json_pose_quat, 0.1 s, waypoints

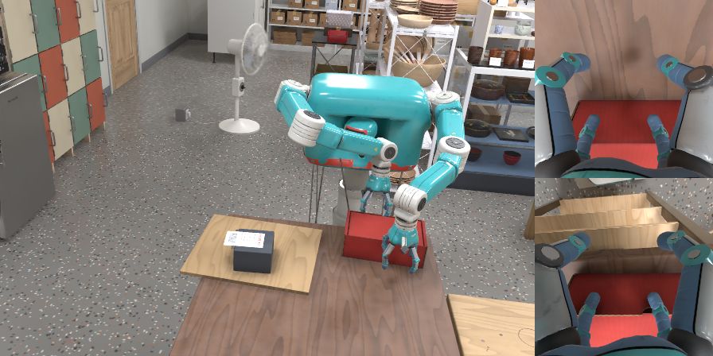R 286 45 67, 11 -1 -99, 79 61 8, 91, tips 0 -52 123, 52 0 123, 0 52 123, -52 0 123. L 574 84 65, -10 2 -99, 61 -79 -8, 90, tips 0 52 123, 52 0 123, 0 -52 123, -52 0 123. Base. Camera 1861 -228 940, -89 -6 -45, -8 100 4
{"right": {"position": [0.286, 0.045, 0.067], "rotation": [0.050, 0.440, 0.897, 0.019], "gripper": 0.091, "thumb": [0.000, -0.052, 0.123], "index": [0.052, 0.000, 0.123], "middle": [0.000, 0.052, 0.123], "ring": [-0.052, 0.000, 0.123]}, "left": {"position": [0.574, 0.084, 0.065], "rotation": [0.025, -0.945, -0.322, 0.045], "gripper": 0.090, "thumb": [0.000, 0.052, 0.123], "index": [0.052, 0.000, 0.123], "middle": [0.000, -0.052, 0.123], "ring": [-0.052, 0.000, 0.123]}, "base": [0.000, 0.000, 0.000]}

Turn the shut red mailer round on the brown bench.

{"right": {"position": [0.286, 0.045, 0.066], "rotation": [0.045, 0.441, 0.896, 0.016], "gripper": 0.092, "index": [0.053, 0.000, 0.123], "ring": [-0.053, 0.000, 0.123]}, "left": {"position": [0.575, 0.084, 0.064], "rotation": [0.024, -0.945, -0.323, 0.045], "gripper": 0.091, "index": [0.053, 0.000, 0.122], "ring": [-0.051, 0.000, 0.124]}}
